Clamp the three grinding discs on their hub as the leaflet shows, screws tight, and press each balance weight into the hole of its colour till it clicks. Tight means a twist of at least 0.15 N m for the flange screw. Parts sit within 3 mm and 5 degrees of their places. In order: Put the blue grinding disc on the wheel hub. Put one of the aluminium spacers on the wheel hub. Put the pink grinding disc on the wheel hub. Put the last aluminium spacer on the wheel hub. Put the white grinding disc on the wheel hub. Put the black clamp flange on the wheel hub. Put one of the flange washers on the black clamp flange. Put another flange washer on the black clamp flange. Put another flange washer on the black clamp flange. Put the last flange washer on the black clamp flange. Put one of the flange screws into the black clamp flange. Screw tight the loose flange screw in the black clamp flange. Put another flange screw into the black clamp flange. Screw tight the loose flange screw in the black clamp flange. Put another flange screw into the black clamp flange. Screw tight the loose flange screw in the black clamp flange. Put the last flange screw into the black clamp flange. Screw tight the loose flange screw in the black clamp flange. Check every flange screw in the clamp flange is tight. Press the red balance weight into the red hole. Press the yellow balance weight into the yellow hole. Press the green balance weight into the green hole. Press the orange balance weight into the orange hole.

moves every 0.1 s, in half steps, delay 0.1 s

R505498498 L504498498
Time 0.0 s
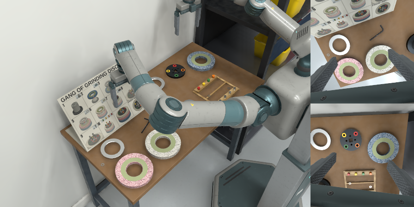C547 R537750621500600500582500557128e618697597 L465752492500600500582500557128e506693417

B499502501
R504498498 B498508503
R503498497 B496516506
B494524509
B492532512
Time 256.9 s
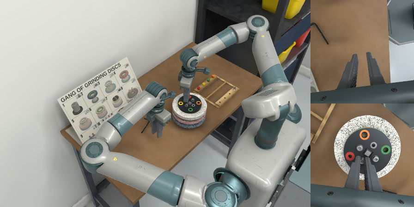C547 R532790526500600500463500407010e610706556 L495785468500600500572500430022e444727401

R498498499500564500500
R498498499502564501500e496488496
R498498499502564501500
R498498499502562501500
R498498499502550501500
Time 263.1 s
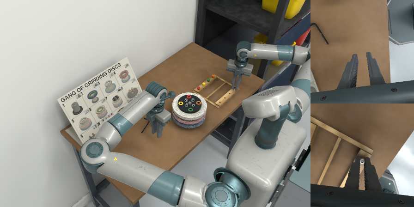C547 R605813569500600500591500459010e685739540 L495785469500600500572500430022e444727401

R500476496
R499466497
R497460496500496500500
R481438484500480500500
R463416468501460498500
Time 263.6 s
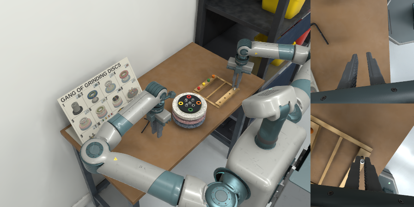C547 R605808569500600500591500459010e685739539 L495785469500600500572500430022e444727401

R444406451501438498500
R431408442499424497500e443456536
R423416436498416499500e435446539
R417422433498414499500e428438540
R413432429498412499500e422436539
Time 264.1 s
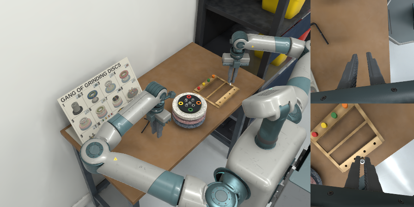C547 R591789558500600501600500509010e673729547 L494785469500600500572500430022e444727401

R408444424500410500500e409434537
R403458422500410500500
R400470418499410502500
R398482417497412501500
R398492417497414501500
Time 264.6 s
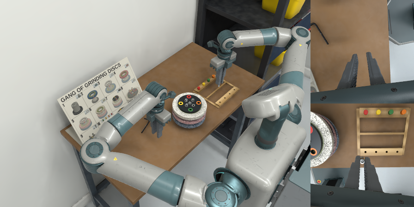C547 R573779544501600501576499565010e657718553 L495785469500600500572500430022e444727401

R397496416498414499500e376454523
R398498417499414502500e369462515
R401498421499418502500e372468509
R410500425499426502500e384474504
R432500443499444502500e408486500
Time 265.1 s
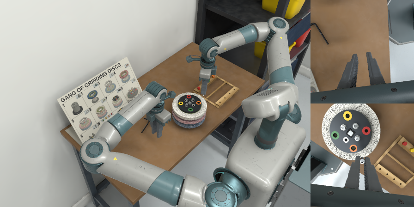C547 R551778526501600500521499598010e630709557 L495785469500600500572500430022e444727401

R455502461499462502500e437494500
R475508478499478502500
R485516486499486502500
R493524492
R496526494
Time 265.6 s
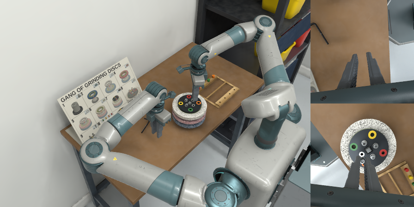C547 R541780518500600500492500600010e616707556 L495785469500600500572500430022e444727401

R499520497
hold
hold
hold
hold
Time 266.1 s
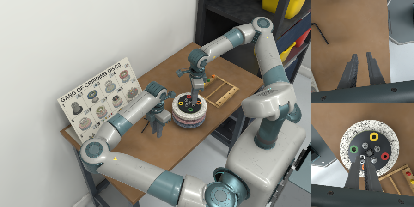C547 R541784517500600500490500600010e615709557 L495785469500600500572500430022e444727401

R501500498
R501504498
R501508498
R501510498
R501510498
R501510498
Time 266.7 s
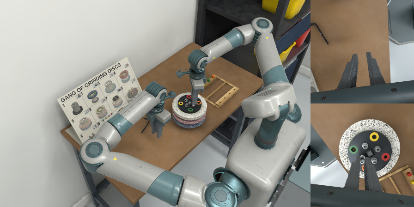C547 R541785517500600500490500600010e615710557 L495785469500600500572500430022e444727401

R501510498
R500510496
R500510496
hold
R501504498
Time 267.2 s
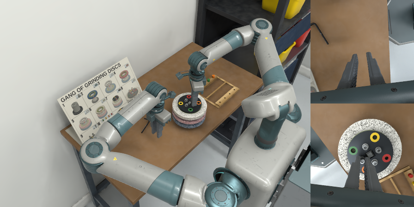C547 R541788517500600500490500600010e615711558 L495785469500600500572500430022e444727401

R501502498
R499502497
R499504497
R501498498
hold
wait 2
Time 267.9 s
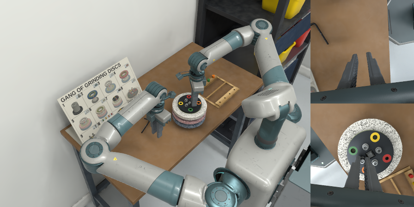C547 R541788517500600500490500600010e615712558 L495785469500600500572500430022e444727401

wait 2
R499498497502508501500
R499498497503548499500
R499498497501592498500e490490497
R499498497500626500500
R499498497502638501500e497484496
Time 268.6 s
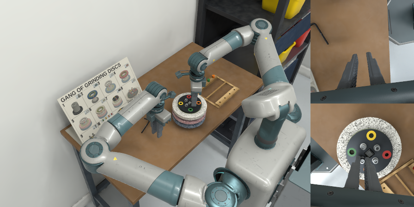C547 R541789517500600500515500599010e614711558 L495785469500600500572500430022e444727401

R501498498502642501500
R501498498502642501500e496484496
R501498498500642500500e496480494
R501498498500642500500
R501498498502642501500
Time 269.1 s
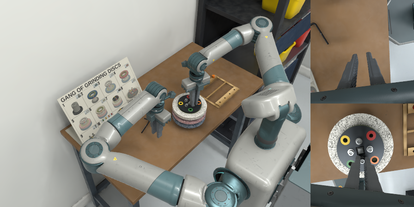C547 R541789517500600500593499536010e614708557 L495785469500600500572500430022e444727401

R501498498502642501500e498480495
R501498498502642501500
R501498498502642501500e496478494
R501498498502642501500
R501498498502642501500e495478493
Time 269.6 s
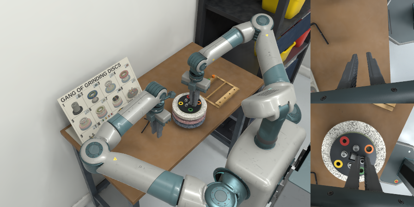C547 R541789517501600500576500436010e614703555 L495785469500600500572500430022e444727401

R501498498502642501500
R501498498502644501500e494476490
R501498498502644501500
R501498498502642501500e492476489
R501498498502642501500
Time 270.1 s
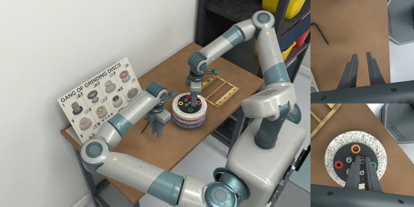C547 R541789517500600500469500405010e614698553 L495785469500600500572500430022e444727401

R501498498502642501500e490474488
R501498498502642501500
R501498498502642501500e488474487
R501498498502642501500e489470486
R501498498502642501500
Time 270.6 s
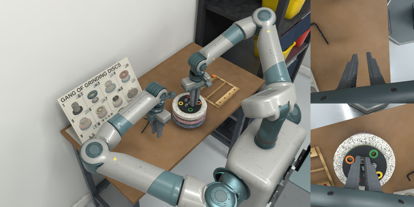C547 R541789517500600500402500482010e613692551 L495785469500600500572500430022e444727401

R501498498502642501500e488470485
R501498498500634500500
R499498497500596500500
hold
hold
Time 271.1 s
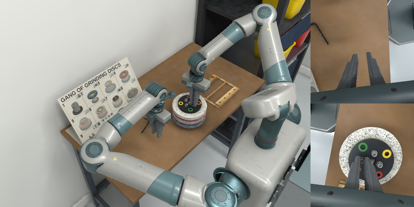C547 R541789517500600500426500567010e612687548 L495785468500600500572500430022e444727401

R499498497500504500500
hold
hold
R501498498500500500510
R501498498500500500509
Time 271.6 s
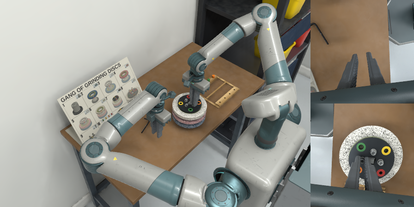C547 R541789517500600500429500570019e612687548 L495785469500600500572500430022e444727401

hold
hold
R500498496500476500500e502528514
R500498496500430500500e509566531
R501500498500390500500e512594542
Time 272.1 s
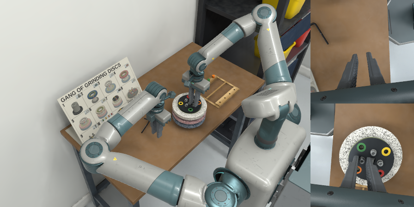C547 R540789517500600500423500564019e612688549 L495785468500600500572500430022e444727401

R502500501500368500500
R502500501500362500500
R501498498500362500500
R500498496500360500500
R500498496500360500500e496522507
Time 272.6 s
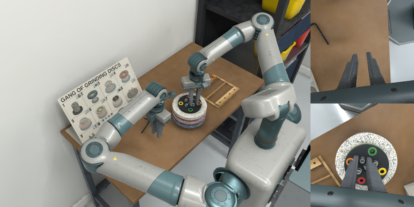C547 R541789517500600500408500462019e614704555 L495785469500600500572500430022e444727401

R501498498500360500500
R501498498500360500500e496518504
R501498498500360500500
R499498497500360500500e496518504
R500498496500360500500
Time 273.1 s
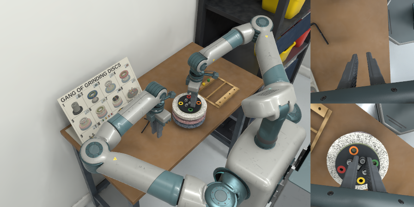C547 R541789518500600500478500403019e615707556 L495785469500600500572500430022e444727401

R499498497500360500500e494518504
R501498498500360500500
R501498498500362500500e496516503
R501498498500362500500
R502498496501360498500e496516504
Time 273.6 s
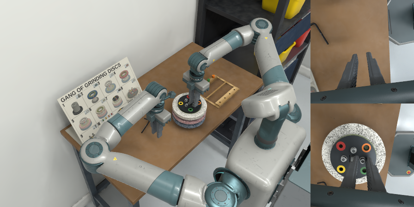C547 R541789518500600500573500432019e615711558 L495785469500600500572500430022e444727401

R502498496501360498500
R499498497500360500500e492516503
R499498497500360500500
R501498498500360500500e495514502
R502498496500360500500
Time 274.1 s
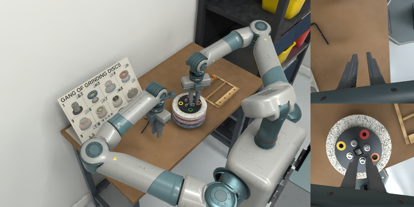C547 R541789518500600500592500540019e615715558 L495785469500600500572500430022e444727401

R502498496500360500500e497510501
R501500498501360498500
R501498498501360498500
R499498497500360500500e495512502
R499498497500374500500
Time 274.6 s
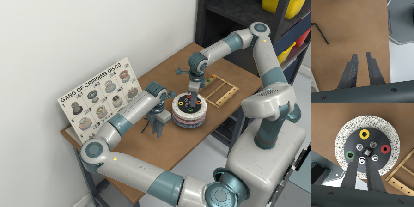C547 R541789518500600500520500598019e614717559 L495785469500600500572500430022e444727401

R501498498500416500500
R502498496
hold
hold
hold
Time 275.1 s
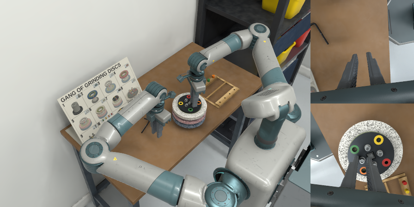C547 R541789517500600500473500596019e614718559 L495785469500600500572500430022e444727401

R499498497502500501481
hold
hold
hold
R501498498500514500500
R501498498500556500500
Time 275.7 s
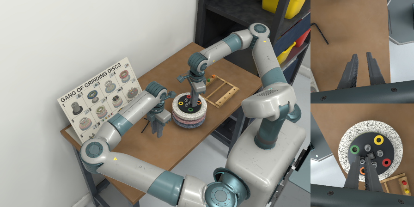C547 R541789517500600500474500596012e614718559 L495785469500600500572500430022e444727401

R501498498500600500500e498492499
R501498498500626500500
R501498498500636500500
R501498498500638500500e499486497
R501498498502640501500
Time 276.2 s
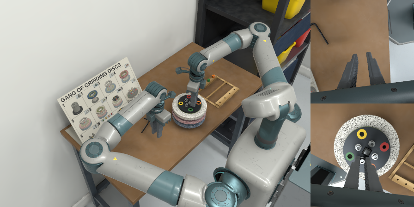C547 R541789517500600500549500587012e614717559 L495785469500600500572500430022e444727401

R501498498502640501500
R499498497502640501500e501484498
R499498497499640502500
R499498497499640502500
R499498497500640500500e499484497
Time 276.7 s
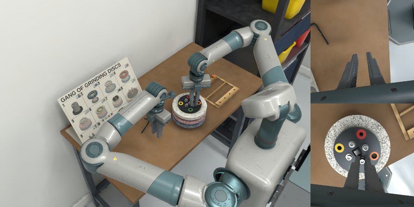C547 R541789517500600500600500500012e614713558 L495785469500600500572500430022e444727401

R499498497502640501500
R499498497502638501500
R499498497502638501500e499484497
R499498497501640503500
R499498497501640503500
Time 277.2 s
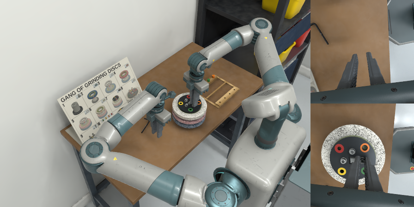C547 R541789517501600500550500413012e614710557 L495785469500600500572500430022e444727401

R499498497502640501500e497484496
R499498497502640501500
R499498497502640501500e498478495
R499498497502640501500
R499498497502638501500
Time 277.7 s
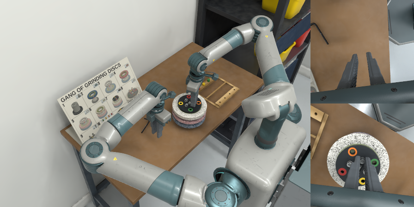C547 R541789517500600500449500414012e614707556 L495785469500600500572500430022e444727401

R499498497500638500500e496480494
R499498497500640500500
R499498497502640501500
R501498498502640501500e495480493
R501498498502640501500
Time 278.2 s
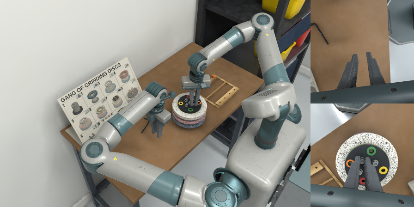C547 R541789517500600500400500502012e614703555 L495785469500600500572500430022e444727401

R501498498500634500500
R501498498500598500500e496484494
hold
R501498498500518500500
hold
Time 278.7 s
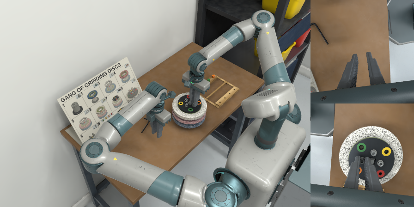C547 R541789517500600500427500569012e614699553 L495785468500600500572500430022e444727401

hold
hold
R501498498500500500510
R501498498500500500508
hold
hold
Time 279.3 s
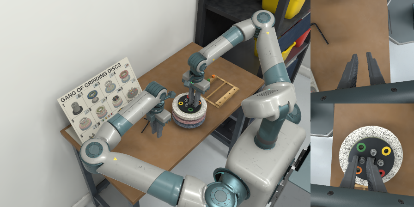C547 R541789518500600500428500569020e614698553 L495785469500600500572500430022e444727401

R499498497500478500500
R499498497500434500500
R501498498500394500500
R501498498502370501500e498520508
R502498496500362500500
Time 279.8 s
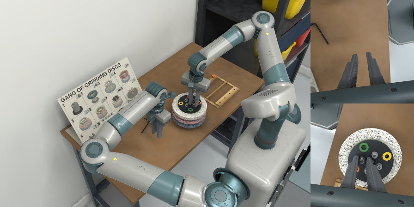C547 R541789518500600500410500543020e614701554 L495785469500600500572500430022e444727401

R502498496500360500500
R499498497500360500500e499520506
R499498497500360500500
R501498498502360501500
R501498498500360500500e499518506
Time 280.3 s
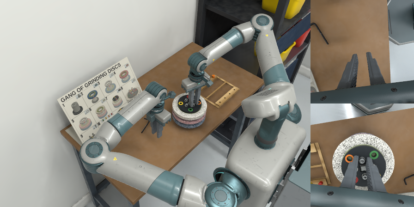C547 R541789517500600500417500444020e614705556 L495785469500600500572500430022e444727401

R501498498500360500500
R501498498500360500500
R502498496500360500500e496520504
R500498496500362500500
R499498497500362500500e498512504
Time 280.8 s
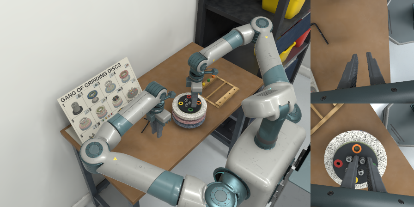C547 R541789518500600500508500400020e615709557 L495785469500600500572500430022e444727401

R501498498500360500500
R501498498500360500500
R501498498500360500500e496514503
R501498498501360498500
R499498497502360501500
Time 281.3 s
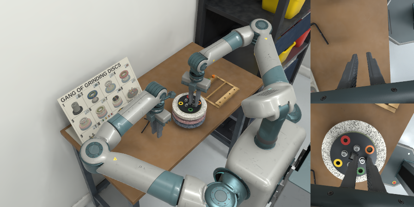C547 R541789517500600500591500458020e615712558 L495785469500600500572500430022e444727401

R500498496500360500500e496518504
R502498496500360500500
R501498498501360498500e492514503
R501498498501360498500
R499498497500360500500e495512502
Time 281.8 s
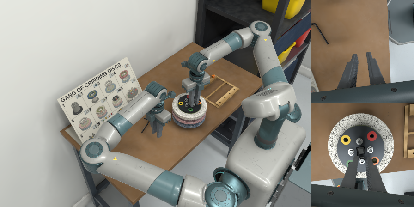C547 R541789518500600500581500558020e615715559 L495785469500600500572500430022e444727401

R501498498500360500500
R501498498500360500500
R502500496502372501500e493514501
R500498496502412501500
hold
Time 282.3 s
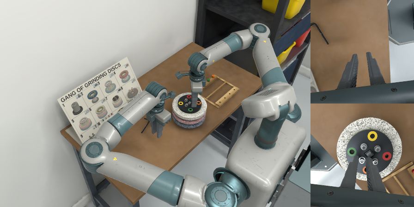C547 R541789518500600500491500600020e614719559 L495785469500600500572500430022e444727401

R501498498500486500500
hold
hold
R499498497500500500480
hold
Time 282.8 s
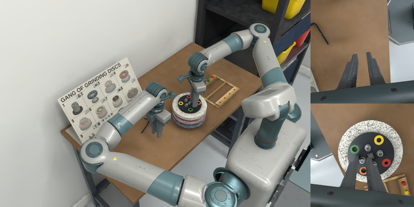C547 R541789518500600500472500596020e615719559 L495785469500600500572500430022e444727401

hold
hold
hold
R499498497502530501500
R501498498502576501500
R501498498500614500500e497486496
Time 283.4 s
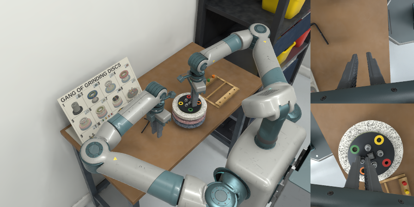C547 R541789517500600500481500598010e615719559 L495785469500600500572500430022e444727401

R501498498500632500500
R499498497500638500500
R499498497500640500500e495488497
R499498497500640500500
R501498498500640500500e497484496
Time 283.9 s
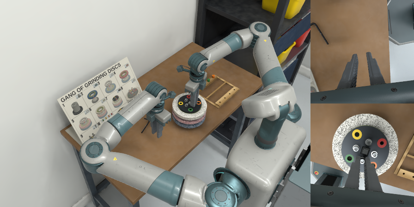C547 R541789517500600500564500577010e614716559 L495785469500600500572500430022e444727401

R501498498500640500500
R501498498500640500500
R501498498500640500500e497486496
R501498498500640500500
R501498498500640500500e500480496
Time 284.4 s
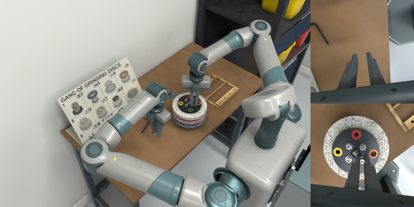C547 R541789517500600500598500482010e614713558 L495785469500600500572500430022e444727401

R501498498502640501500
R501498498502640501500
R501498498502640501500e497486496
R501498498502640501500
R501498498502640501500e496482496
